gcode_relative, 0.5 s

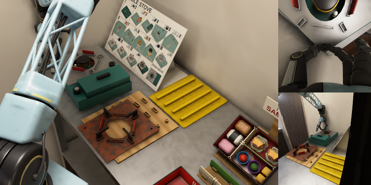R 659 517 96, -1 -1 -100, -91 -41 1, 21, tips 0 -23 175, 30 103 173, 0 21 177, -30 96 176. Camera -116 -457 969, 61 41 -68, 56 -83 1

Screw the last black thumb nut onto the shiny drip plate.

G91 G1 X0.3 Y0.3 Z-0.4 A0.1 B-0.1 C-38.8 S6.2
M100 (index) 0.0 -5.7 2.2
M100 (ring) 0.0 -2.0 0.9
